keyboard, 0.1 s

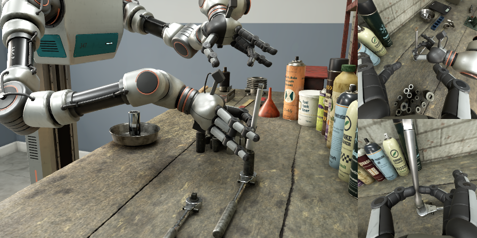R 165 221 738, 89 34 -30, -36 13 -92, 3, tips 0 -12 128, 23 80 145, 0 9 130, -23 83 143. L 131 87 878, 14 64 -75, -98 0 -18, 69, tips 0 44 145, 23 -100 132, 0 -43 147, -23 -103 129. Base. Camera 342, 0 26 97, 100 0 0

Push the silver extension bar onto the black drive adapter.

R> a1 w2 k2 l1 x3
